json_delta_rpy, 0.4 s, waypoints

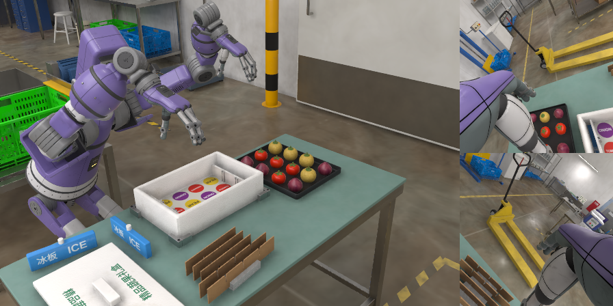R 623 -255 417, 14 -5 -99, 99 -5 14, 96, tips 15 -12 123, 21 106 124, 4 106 125, -13 107 122. L 540 217 423, 0 0 -100, -100 0 0, 96, tips 15 12 123, 21 -106 124, 4 -106 125, -13 -107 122. Base. Camera 1219 -1127 905, -42 79 -46, 89 45 -4

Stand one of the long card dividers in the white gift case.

{"right": {"position": {"x": -10.9, "y": -3.1, "z": -4.9}, "rotation": {"roll": 2.7, "pitch": 3.7, "yaw": -4.1}, "thumb": {"thumb_x": -0.1, "thumb_y": 0.1, "thumb_z": 0.0}, "index": {"index_x": 0.0, "index_y": -0.1, "index_z": 0.0}, "middle": {"middle_x": 0.0, "middle_y": -0.1, "middle_z": 0.0}, "ring": {"ring_x": 0.0, "ring_y": -0.1, "ring_z": 0.0}}, "left": {"position": {"x": -0.4, "y": 0.1, "z": 0.3}}, "base": {"forward": 0.0, "left": 0.1, "turn_left": 0.0}}
